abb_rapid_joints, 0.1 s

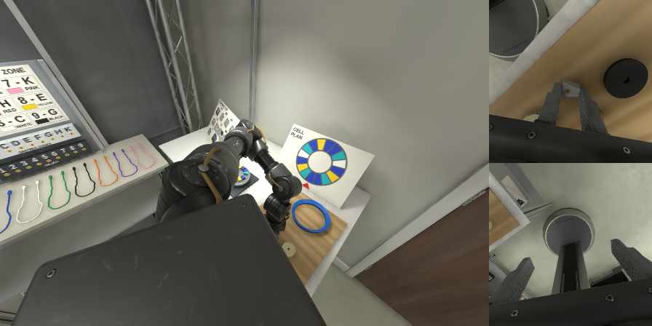R joints 116 11 -89 143 -72 20 -134, 304 -89 332, 0 0 -100, 0 -100 0, 110. L joints 66 55 -106 127 -68 -32 122, 313 331 33, 0 0 -100, 59 81 0, 25. Torso joints 856. Base. Head 67 41. Camera 83 77 720, 29 69 -66, 92 -39 0
T_ROB_R: MoveAbsJ [116.4,10.5,-88.8,143.4,-72.0,20.0,-133.6], vmax, fine, tool0;
T_ROB_R: g_MoveTo 110.0;
T_ROB_L: MoveAbsJ [66.1,55.1,-105.8,127.4,-68.4,-32.0,122.0], vmax, fine, tool0;
T_ROB_L: g_MoveTo 25.5;
Set_torso [856.2];
Set_base [0.0,0.0,0.0];
Set_head [67.0,41.1];

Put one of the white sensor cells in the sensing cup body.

T_ROB_R: MoveAbsJ [116.4,10.5,-88.8,143.3,-72.0,20.0,-133.7], vmax, fine, tool0;
T_ROB_L: MoveAbsJ [66.1,55.1,-105.8,127.3,-68.4,-32.0,122.0], vmax, fine, tool0;
T_ROB_L: g_MoveTo 14.2;
